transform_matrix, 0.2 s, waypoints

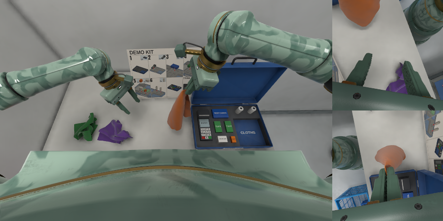R 354 -79 366, -2 28 -96, 100 8 1, 2. L 348 142 267, -21 -36 -91, -84 54 -1, 55. Base. Head 0 63. Camera 84 0 740, 45 0 -89, 0 -100 0
right matrix: -0.079 0.997 -0.017 0.354 0.957 0.080 0.277 -0.079 0.277 0.006 -0.961 0.366; gripper: 0.002
left matrix: -0.494 -0.843 -0.213 0.348 -0.764 0.538 -0.356 0.142 0.414 -0.013 -0.910 0.267; gripper: 0.055
base: 0.000 0.000 0.000
head: -0.001 1.100

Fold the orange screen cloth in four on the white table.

right matrix: -0.054 0.998 -0.010 0.350 0.962 0.055 0.269 -0.081 0.269 0.005 -0.963 0.365; gripper: 0.000
left matrix: -0.381 -0.905 -0.192 0.347 -0.779 0.426 -0.460 0.143 0.497 -0.026 -0.867 0.251; gripper: 0.056
